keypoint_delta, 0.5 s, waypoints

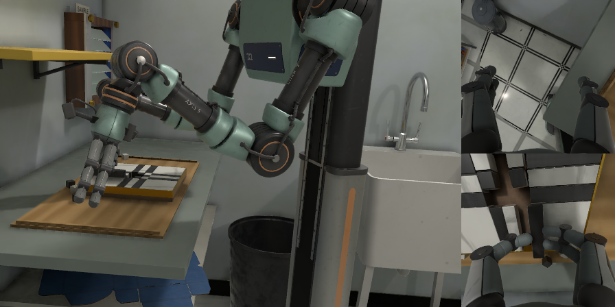R -335 349 1201, 0 100 0, -5 0 -100, 14, tips 0 -17 129, 12 14 130, -12 14 130. L -234 235 691, -28 92 -27, -36 16 92, 126, tips 0 75 145, 12 -74 147, -12 -74 147. Base. Camera 410, 1 22 97, 100 -6 0

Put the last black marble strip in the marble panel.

R500496522500501485501501514t500507496i500494498m500494498 L500500501500499500500499500 B500500500
